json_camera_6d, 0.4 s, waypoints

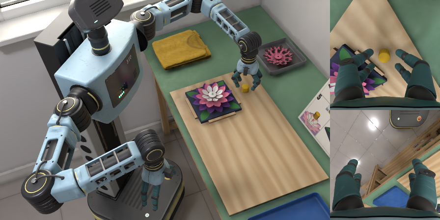R -17 237 1191, 10 64 76, 44 -72 55, 112, tips 19 -66 131, 19 66 131, -19 66 131, -19 -66 131. L 342 -113 1624, 10 64 76, 93 21 -31, 46, tips 19 30 131, 19 -32 132, -19 -32 131, -19 32 131. Base. Camera 1250, -10 -64 -76
{"right": {"position": [-0.017, 0.237, 1.191], "rotation": [-0.894, -0.274, 0.354, 0.435, -0.715, 0.547], "gripper": 0.112, "thumb": [0.019, -0.066, 0.131], "index": [0.019, 0.066, 0.131], "middle": [-0.019, 0.066, 0.131], "ring": [-0.019, -0.066, 0.131]}, "left": {"position": [0.342, -0.113, 1.624], "rotation": [0.361, -0.735, 0.574, 0.927, 0.215, -0.307], "gripper": 0.046, "thumb": [0.019, 0.030, 0.131], "index": [0.019, -0.032, 0.132], "middle": [-0.019, -0.032, 0.131], "ring": [-0.019, 0.032, 0.131]}, "base": [0.000, 0.000, 0.000]}

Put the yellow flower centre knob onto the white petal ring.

{"right": {"position": [-0.017, 0.237, 1.191], "rotation": [-0.894, -0.273, 0.354, 0.435, -0.715, 0.547], "gripper": 0.112, "thumb": [0.019, -0.066, 0.131], "index": [0.019, 0.066, 0.131], "middle": [-0.019, 0.066, 0.131], "ring": [-0.019, -0.066, 0.131]}, "left": {"position": [0.346, -0.097, 1.642], "rotation": [0.360, -0.735, 0.574, 0.927, 0.212, -0.310], "gripper": 0.026, "thumb": [0.019, 0.020, 0.131], "index": [0.019, -0.020, 0.132], "middle": [-0.019, -0.020, 0.131], "ring": [-0.019, 0.021, 0.131]}, "base": [0.000, 0.000, 0.000]}
